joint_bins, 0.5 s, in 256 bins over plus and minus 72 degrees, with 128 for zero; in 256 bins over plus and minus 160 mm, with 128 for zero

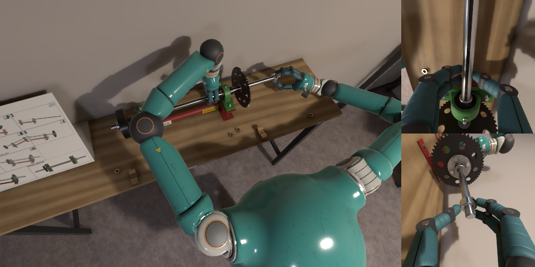R joints 39 95 -26 105 31 42 59, 548 -256 102, 50 86 11, 6 -16 98, 22, tips 0 -21 146, 12 21 147, -12 15 144. L joints 134 48 -78 81 -73 97 64, 552 51 110, 0 -1 -100, 100 0 0, 16, tips 0 16 144, 12 -18 146, -12 -18 146. Torso joints 333. Base. Camera 100 266 841, 39 -16 -91, -35 -94 1

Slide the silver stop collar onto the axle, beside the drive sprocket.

152 127 114 146 121 95 158 13 128 129 127 128 128 128 128 128 128 128 128 128 128 128 128 128 0 128 112 120 128 142 122 128 140 123 128 128 128 128
